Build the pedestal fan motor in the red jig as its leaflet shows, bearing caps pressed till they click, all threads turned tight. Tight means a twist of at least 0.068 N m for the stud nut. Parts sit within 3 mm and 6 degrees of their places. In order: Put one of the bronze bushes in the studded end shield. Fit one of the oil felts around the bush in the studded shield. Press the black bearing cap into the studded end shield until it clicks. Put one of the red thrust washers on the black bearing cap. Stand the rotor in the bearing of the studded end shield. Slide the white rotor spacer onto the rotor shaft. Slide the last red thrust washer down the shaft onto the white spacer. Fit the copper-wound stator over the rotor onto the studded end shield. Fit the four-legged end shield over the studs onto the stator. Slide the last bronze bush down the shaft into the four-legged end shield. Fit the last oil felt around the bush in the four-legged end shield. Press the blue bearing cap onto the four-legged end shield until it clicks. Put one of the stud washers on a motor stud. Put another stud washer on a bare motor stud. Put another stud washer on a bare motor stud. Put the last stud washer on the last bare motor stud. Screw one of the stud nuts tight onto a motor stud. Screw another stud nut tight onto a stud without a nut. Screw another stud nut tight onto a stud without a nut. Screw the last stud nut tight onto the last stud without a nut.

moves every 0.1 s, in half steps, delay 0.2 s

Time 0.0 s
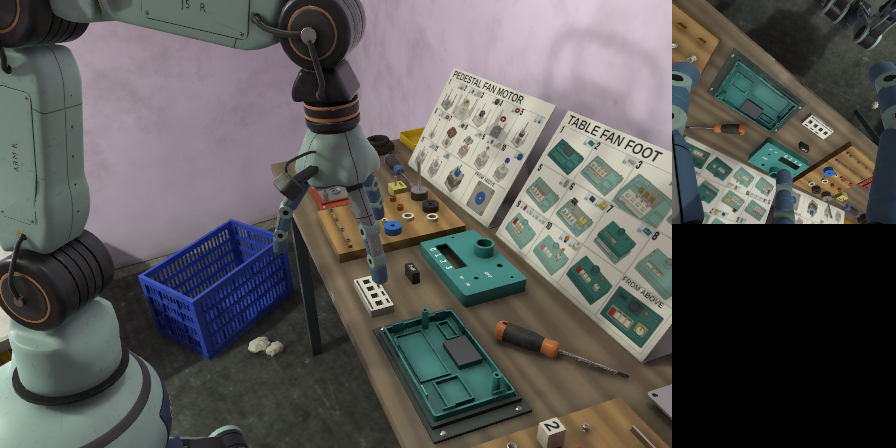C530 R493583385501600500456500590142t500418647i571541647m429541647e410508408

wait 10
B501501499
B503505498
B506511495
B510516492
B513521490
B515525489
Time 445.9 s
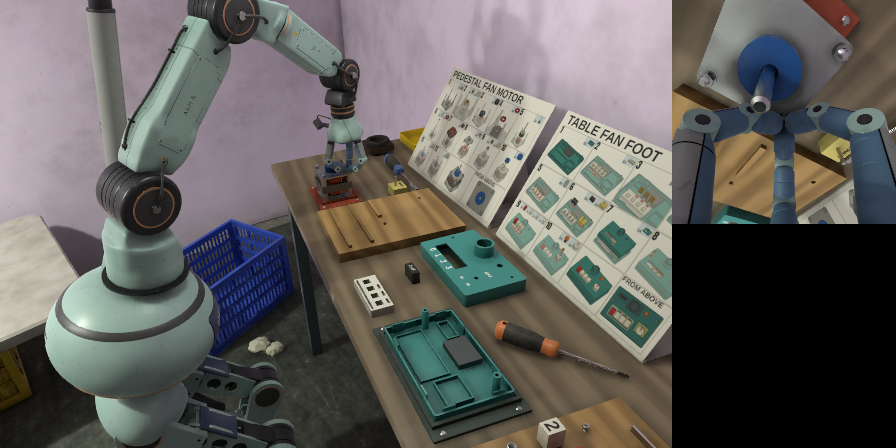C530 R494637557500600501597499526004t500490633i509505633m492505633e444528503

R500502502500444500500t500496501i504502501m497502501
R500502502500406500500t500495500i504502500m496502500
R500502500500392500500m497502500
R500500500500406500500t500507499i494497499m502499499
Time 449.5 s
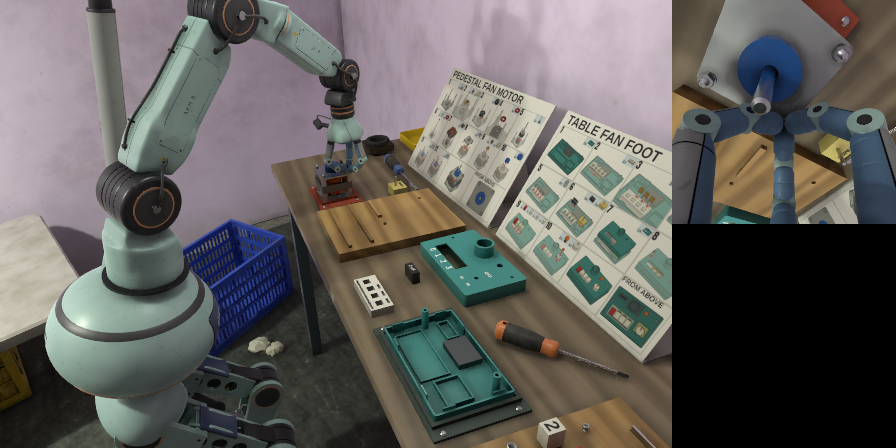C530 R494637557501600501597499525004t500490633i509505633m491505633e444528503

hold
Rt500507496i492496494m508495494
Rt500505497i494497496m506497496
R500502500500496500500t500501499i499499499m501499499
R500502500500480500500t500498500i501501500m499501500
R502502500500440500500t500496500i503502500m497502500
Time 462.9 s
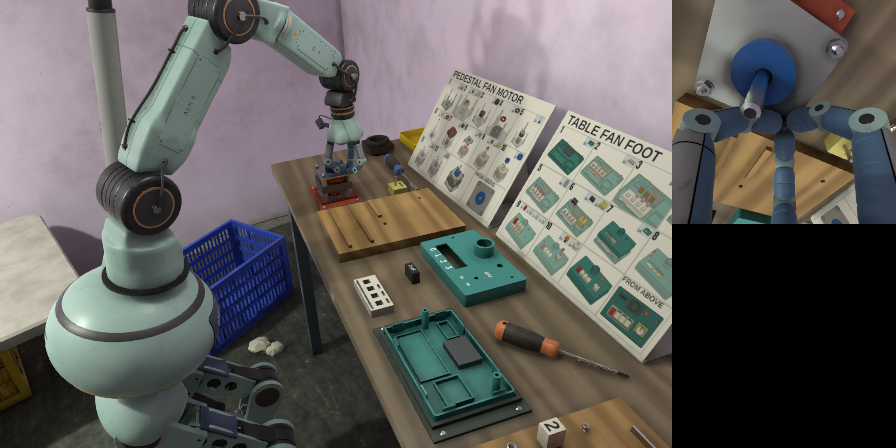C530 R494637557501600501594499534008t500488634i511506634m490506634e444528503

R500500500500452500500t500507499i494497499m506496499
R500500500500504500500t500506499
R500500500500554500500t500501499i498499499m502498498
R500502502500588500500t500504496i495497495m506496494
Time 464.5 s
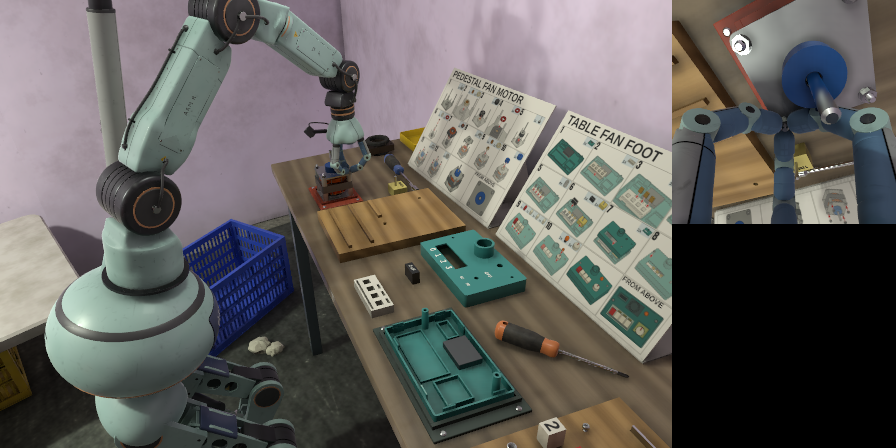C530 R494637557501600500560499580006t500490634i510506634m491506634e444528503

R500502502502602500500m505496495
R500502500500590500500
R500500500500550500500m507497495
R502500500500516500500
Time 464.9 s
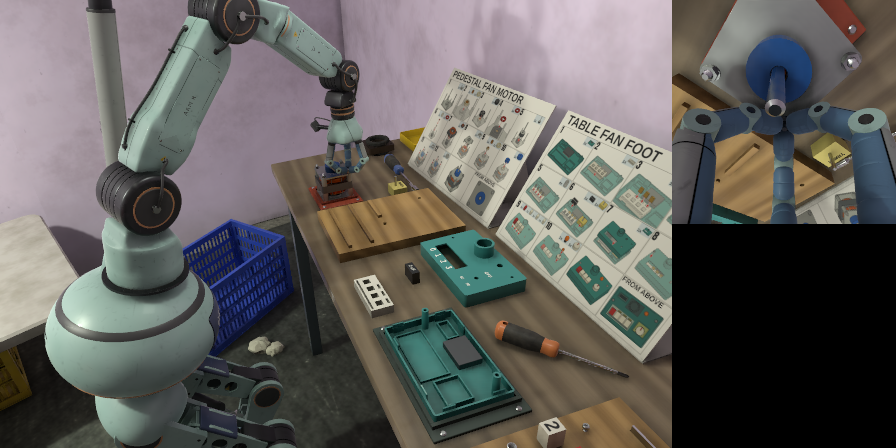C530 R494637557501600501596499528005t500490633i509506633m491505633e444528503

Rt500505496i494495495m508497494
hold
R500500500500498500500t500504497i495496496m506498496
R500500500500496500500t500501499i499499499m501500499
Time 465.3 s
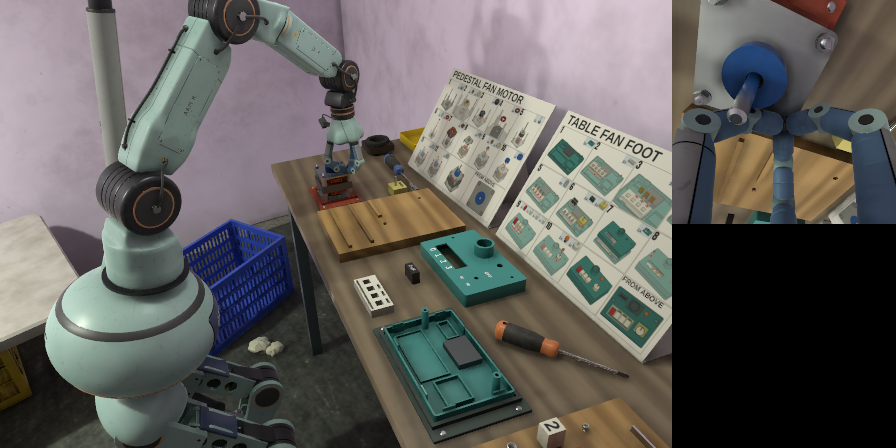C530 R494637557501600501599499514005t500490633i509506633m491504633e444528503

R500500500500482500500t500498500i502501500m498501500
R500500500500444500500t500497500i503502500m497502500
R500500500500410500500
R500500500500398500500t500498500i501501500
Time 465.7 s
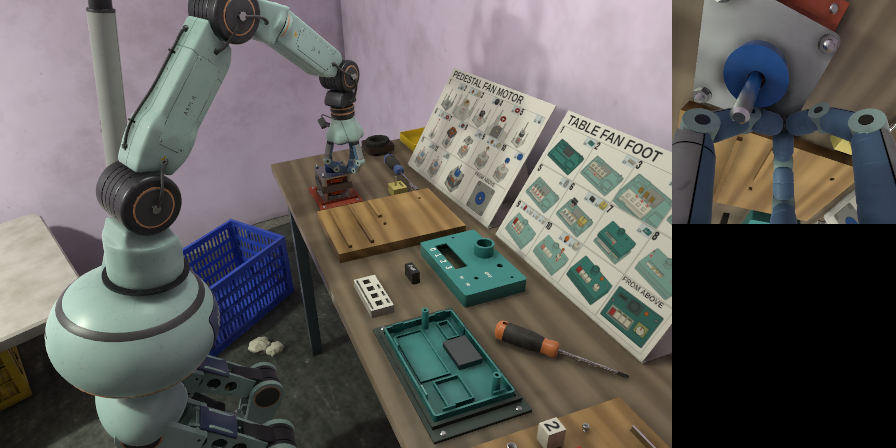C530 R494637557501600501598499520005t500490632i509506632m491505632e444528503

R500500500500412500500t500505500i496497500m505498500
R500500500498454500500i496497500m505498500
R500500500498502500500t500505500i496497500
R500502500500554500500t500501498i498499498m502499498
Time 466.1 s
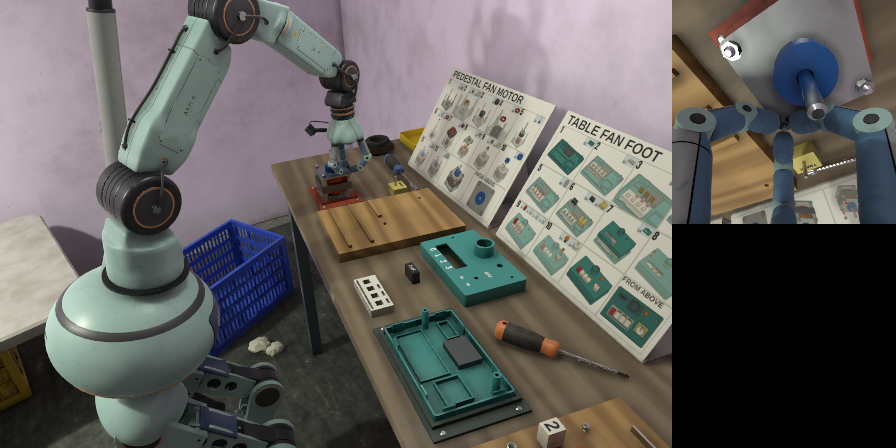C530 R494637557501600501564499577009t500488633i511507633m489506633e444528503

R500504500502588500500t500504496i495497495m505497495
R500504500500604500500
R500502500500592500500t500503499i496498498m503498498
R500500502500548500500t500501500i499500500m501499500
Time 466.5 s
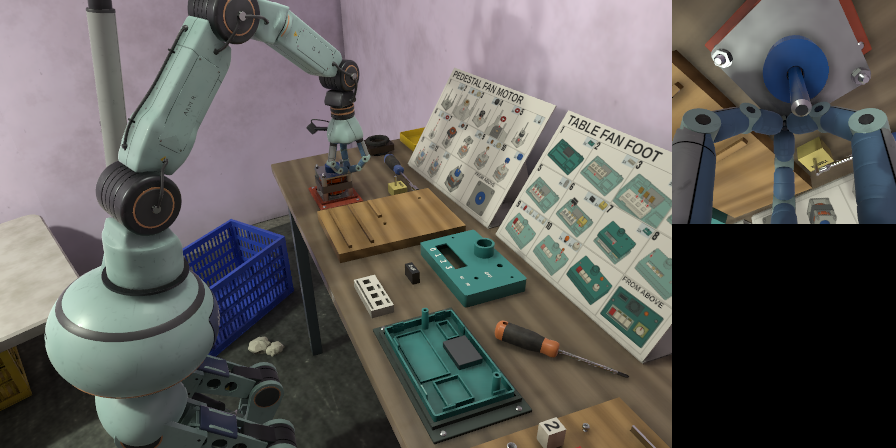C530 R494637557501600501584499555006t500490633i510506633m491505633e444528503

R502500500500498500500t500498501i501501501m498501501
R502502500500446500500t500496500i503502500m497502500
R500502500500412500500m497502500
R500500500500398500500i501501500
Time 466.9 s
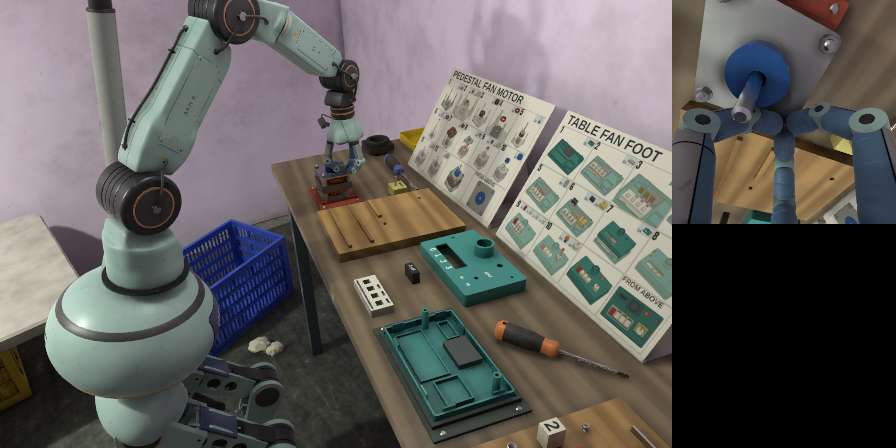C530 R494637557501600500597499525007t500489633i510506633m490506633e444528503

R500500500500412500500t500506500i495497500m505497500
R500500500500454500500t500506500i495497500m505497500
R500500500500502500500t500506499i495497499m505497499
R500500500500552500500t500502498i498498498m502498498
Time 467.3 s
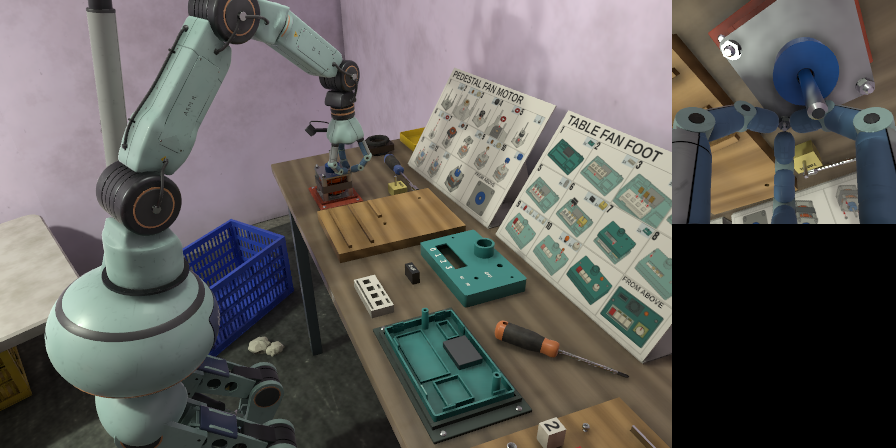C530 R494637557501600501561499579007t500489633i510506633m490506633e444528503

R500502502500588500500t500504496i494496495m505497495
R500502502500604500500
R500502500500592500500i494498496
R500502500500552500500i493498496m505496496
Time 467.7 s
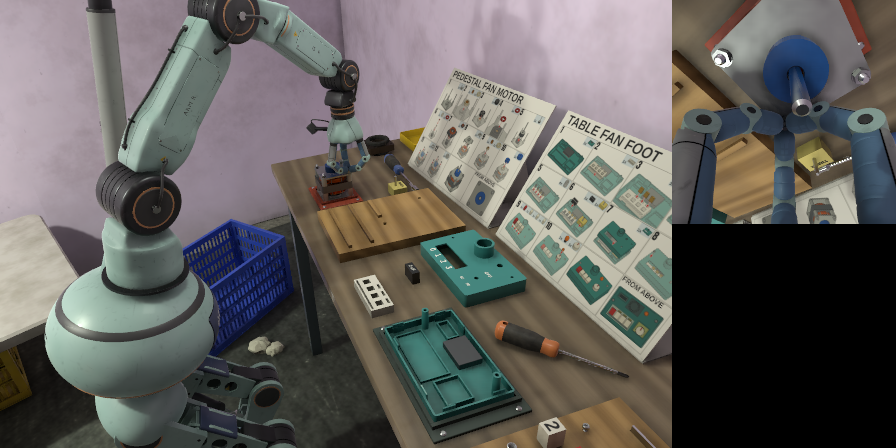C530 R494637557501600501589499546004t500490633i510505633m492505633e444528503

R500502500500516500500
Rt500506497i491497495m507495495
hold
Rt500504497i494498496m505496496
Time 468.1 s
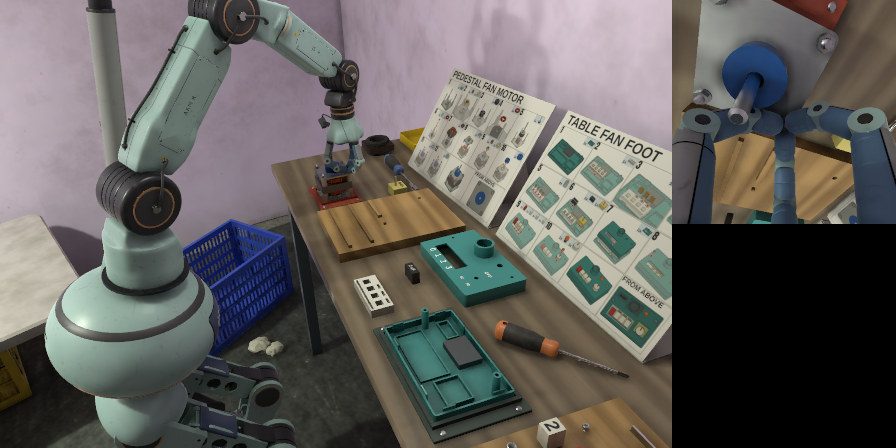C530 R494637557501600500599499514005t500490633i510504633m492506633e444528503

R502502500500496500500t500501499i498499499m501499499
R502502500502494504500t500498500i501501500m499501500
R502502500508492514500t500496500i503502500m497502500
R502502498512490522500
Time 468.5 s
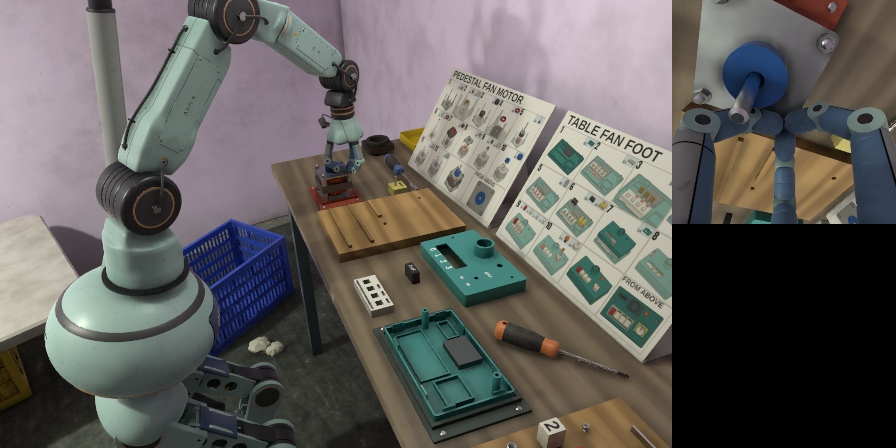C530 R494637557501600501599499515005t500490633i510504633m491506633e444528503

R502502498516490524500
R502500498516482520500
R502498500514458508500i500501500m499500500
R500500500514436496500
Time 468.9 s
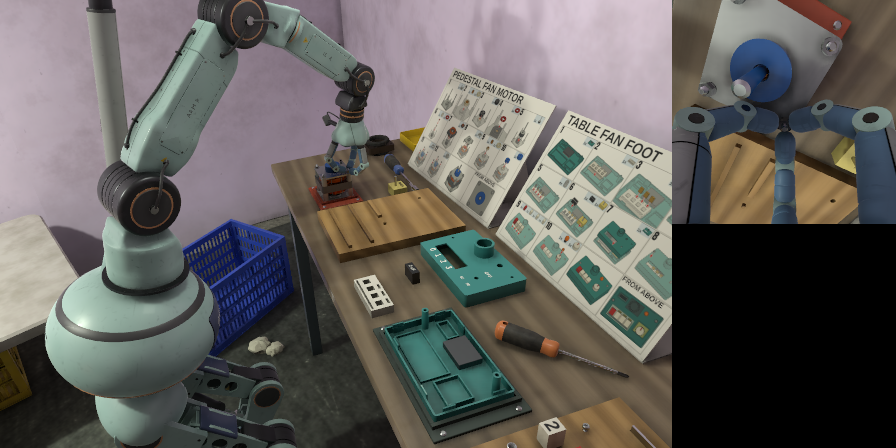C530 R494637557485598509596512524012t500486633i513506633m489508633e448530502

R500500500514426492500
R500500500514424492500
R500502500514426492500
R500500500512434492500m500499500
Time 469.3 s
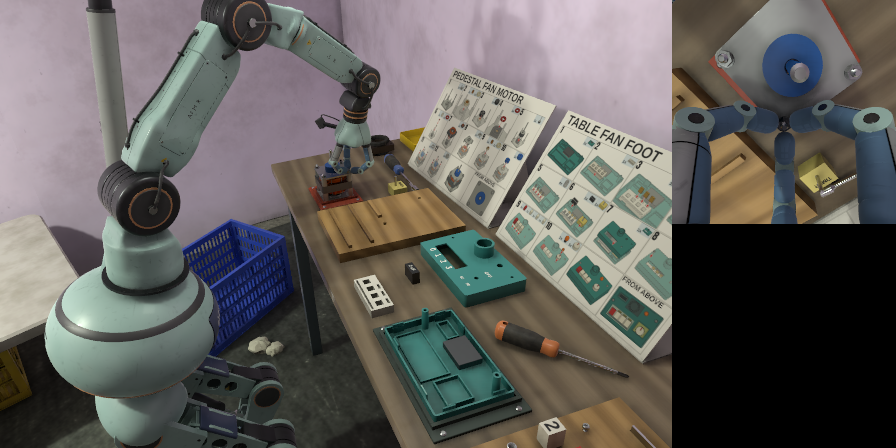C530 R494637558482598511574506567012t500486633i512507633m488508633e449531501

R500500500506462496500
hold
hold
Rt500505500i495497500m505498500
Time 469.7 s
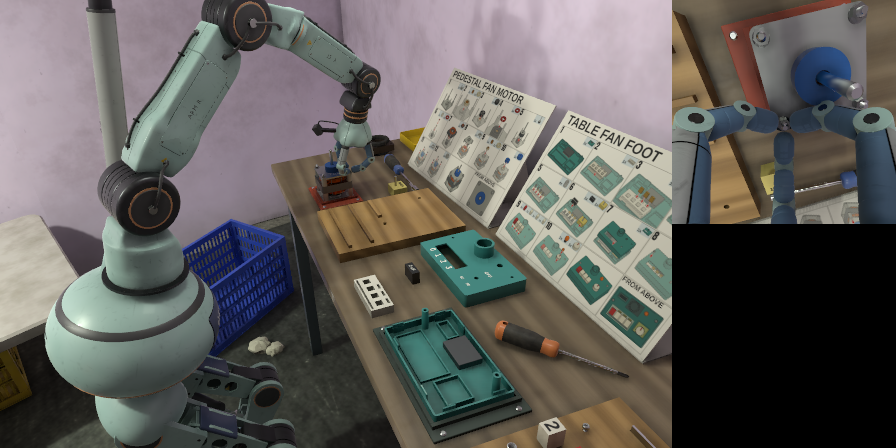C530 R494637558482598511544498590012t500486633i512507633m488507633e449531502

hold
Rt500505500m505497500
Rt500501499i498499498m501499498
Rt500503497i495496495m505497495
hold
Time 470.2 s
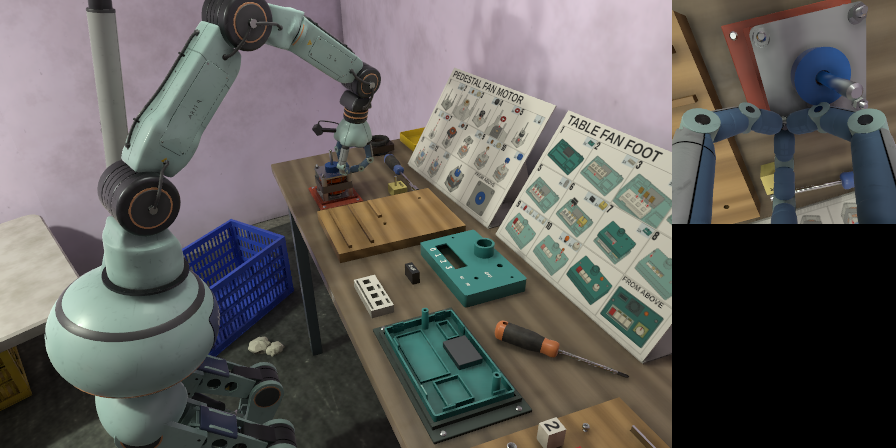C530 R494637557482598511545498590005t500490633i509506634m491506634e449531502

hold
Rt500504497i494496496m506496496
Rt500505497i493496495m507496495
hold
Rt500506496i492495494m508495494
hold
Rt500507495i490494493m510494493
hold
Rt500508495i489494492m511494492
Rt500509494i488493491m512493491
hold
Rt500509493i487492490m513492490
Rt500510493i486492489m514492489
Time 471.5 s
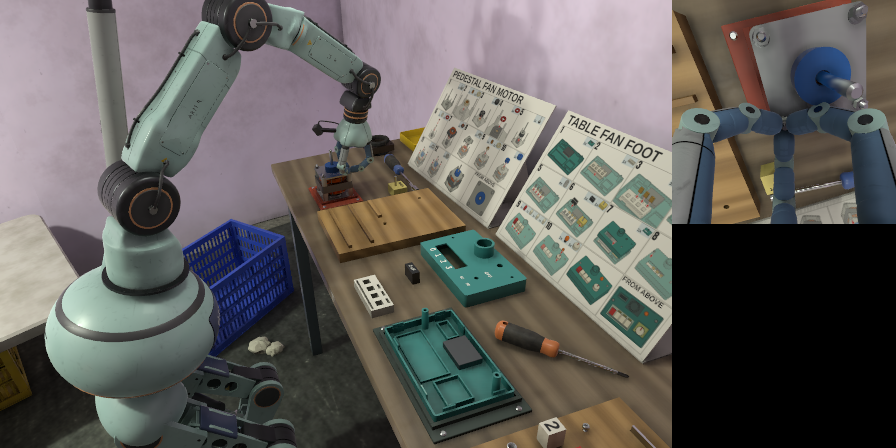C530 R494637558482598511544498590005t500490633i509506633m491505633e449531502

R500500500500502500500t500511492i486492488m514492488
R500500500500504500500i485491488m515491488
R500500500498508502500t500512491i485491487m516491487
R500500500498516502500i484491486m516491486
R500500500496522502500t500513490i483490485m517490485
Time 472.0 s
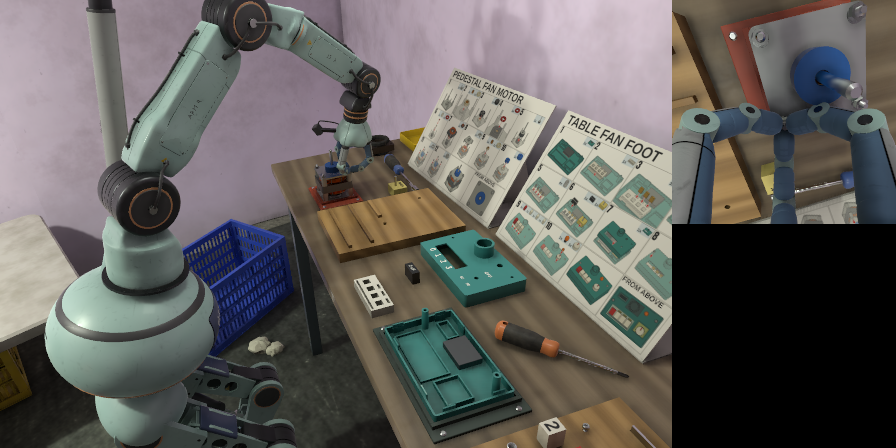C530 R494637558482598511546498589005t500490633i509506633m491505633e449531502

R500500500494526502500
R500500500494532504500t500514489i482490484m518490484
R500500500494538504500
R500500500492540504500t500515488i481489482m519489482
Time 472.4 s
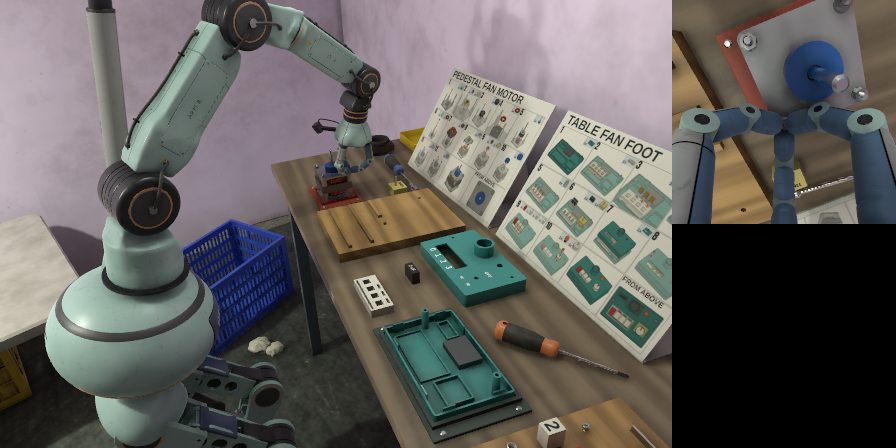C530 R494637558482598511558502581005t500490633i509505633m491505633e449531502

R500500500492542506500
R500502500492546506500t500516487i479489481
R500500500492546506500t500516486m519488481
R498500500490546506500
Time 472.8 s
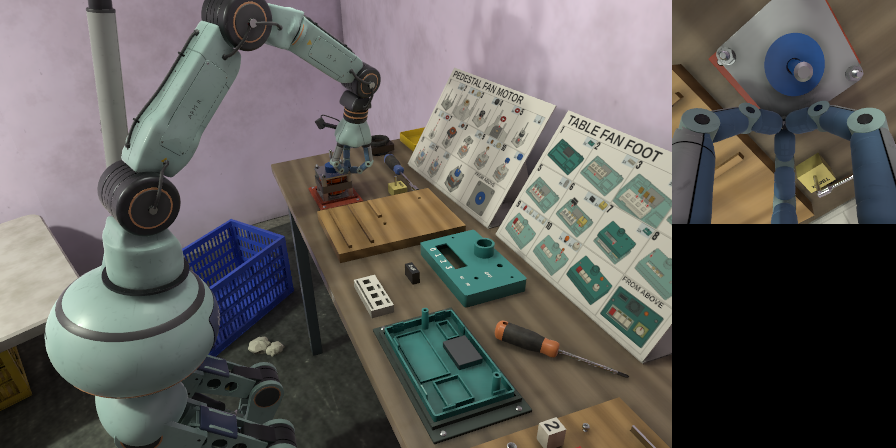C530 R494637557482598511582509556006t500489633i510505633m492506633e449531501

R500502502490546504500i477491480m518486481
R500502502492546504500t500515487i478492482m516486483
R500502500492546506500t500516487i477492481m517485482
R500502500492540506500t500516486i476493480
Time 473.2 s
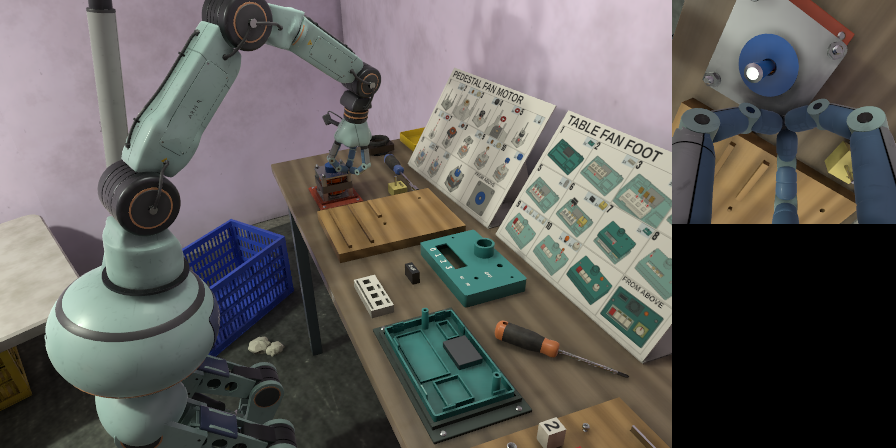C530 R494637557482598511596515524006t500489633i511503633m493508633e449531501

R500502500496522502500t500514488i478495483m515485484
Rt500516487i477495481m516484482
Ri476495481m516483482
Rt500514488i478496483m514484484
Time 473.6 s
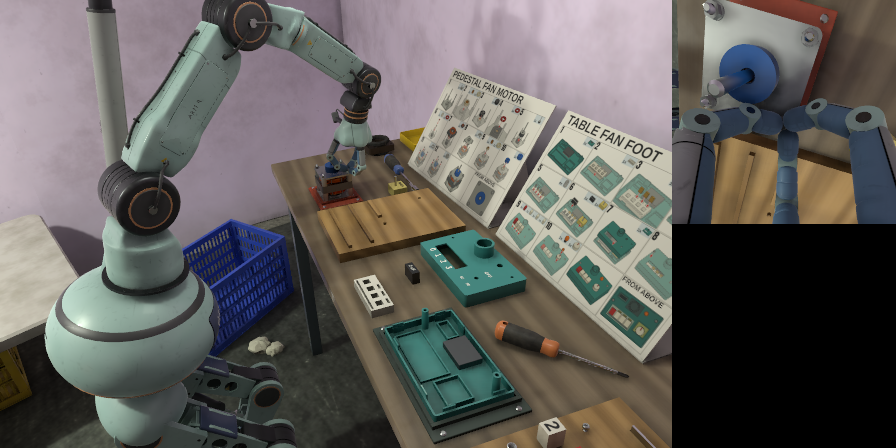C530 R494637557482598512598518500005t500490633i511502633m493508632e449531501

Rt500510492i486495489m511490490
R500502500500496500500t500502498i496499498m503497498
R500502500502482498500t500498500i501500500m499501500
R500502500510448494500t500496500i503502500m497502500
R498502500516418492500i504502500m497503500
R500500500518408490500
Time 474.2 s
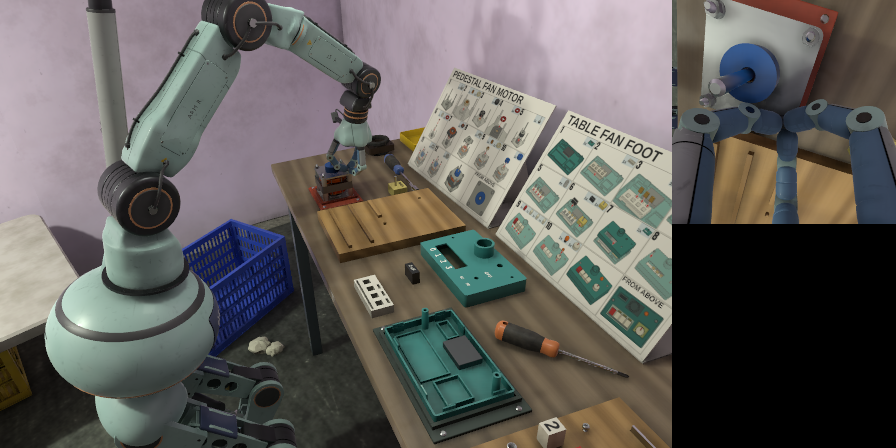C530 R494637557482598511598517511006t500489633i511503633m493507632e449531501

R500500500518408490500i501501500m498500500
R500500500516408490500i499502500m498498500
R500500500514418490500
R500500502510452494500
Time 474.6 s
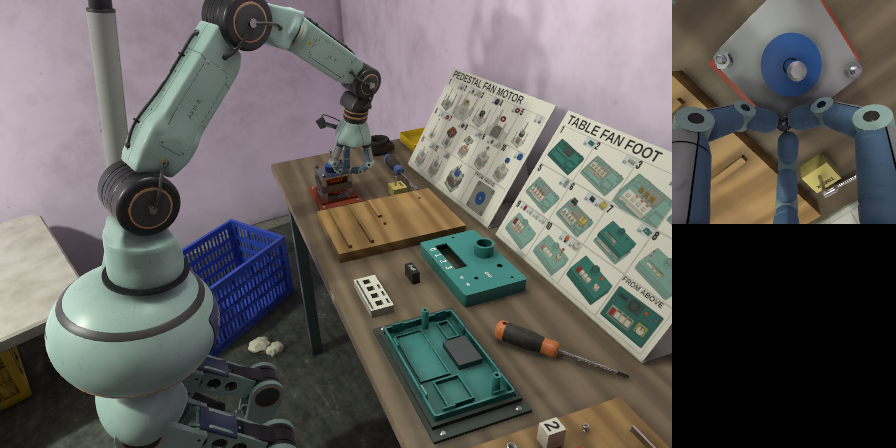C530 R494637557482598512575506566013t500486633i514505633m490510632e449531501

Rm499499500
hold
Rt500506499i495497499m504497500
Ri495497500
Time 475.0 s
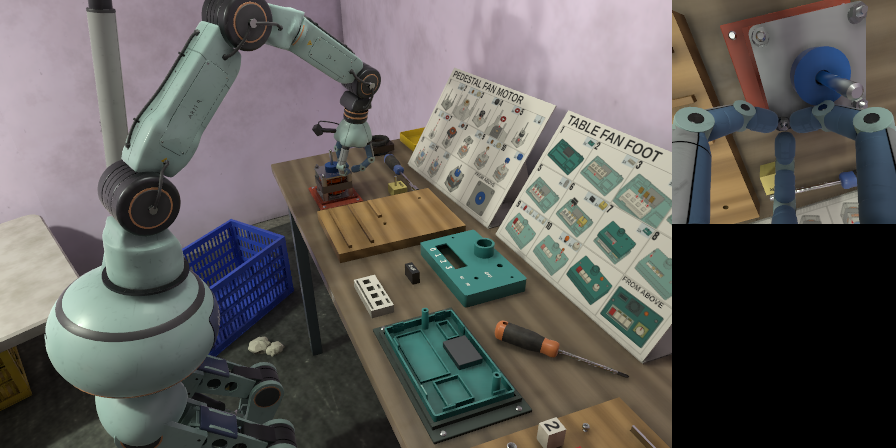C530 R494637558482598512544498590012t500486633i512507633m488508633e449531502

Rt500505500
Rt500500499i499499499m501499499
Rt500503497i495497496m505497496
Rt500504497m506496496
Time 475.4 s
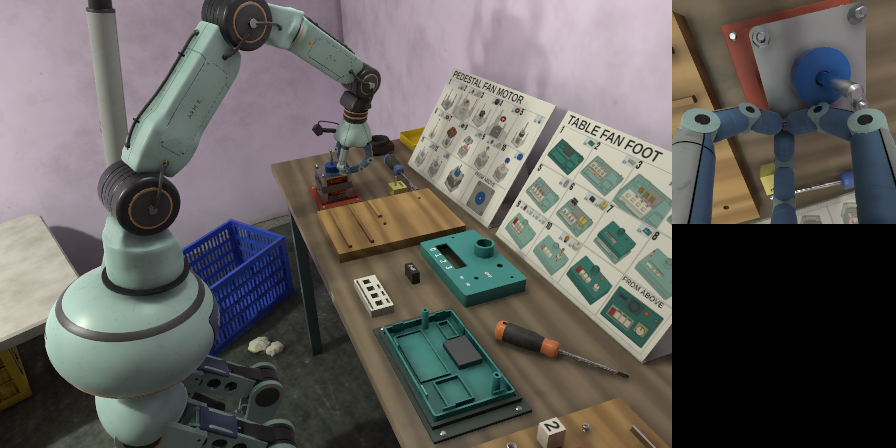C530 R494637558482598512545498589005t500490633i509505633m491506633e449531502

R500500500i494497496
Rt500505498m507496496
Ri493496495m507496495
Rt500506497i492495494m508495494
Rt500506496i491495493m509495493
Rt500507496m509494493
Ri490494492m510494492
Rt500508495i489494491m511493491
Ri488493491
Rt500509494i488493490m512492490
Ri487492489m513492489
